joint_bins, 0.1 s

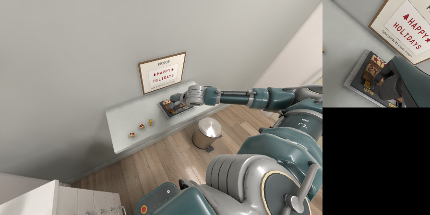R joints 109 90 -127 129 46 -52 58, 431 -309 889, 2 -1 -100, 100 -3 2, 0, tips 14 41 124, 17 51 125, 6 44 65, -10 41 58, -21 40 53. Torso joints 667. Camera 112 -40 1385, 57 -31 -76, -49 -87 0

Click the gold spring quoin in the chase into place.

128 128 128 129 129 127 127 0 128 128 128 128 128 128 128 128 128 128 128 128 128 128 128 128
